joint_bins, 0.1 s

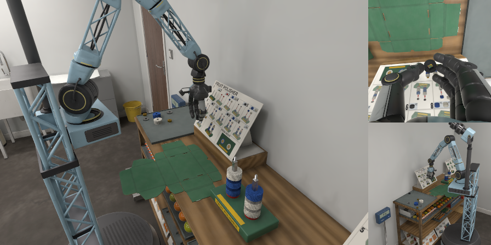R joints 30 25 13 120 -9 36 -81, 576 -178 221, 0 0 -100, 34 94 0, 28, tips 0 -25 175, 30 17 177, 0 27 179, -30 19 177. Torso joints 630. Base. Camera -86 -1053 740, 48 75 -45, 83 -56 -5

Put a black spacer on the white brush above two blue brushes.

135 126 126 128 130 130 123 22 128 128 128 128 128 128 128 128 128 128 128 128 128 128 128 128
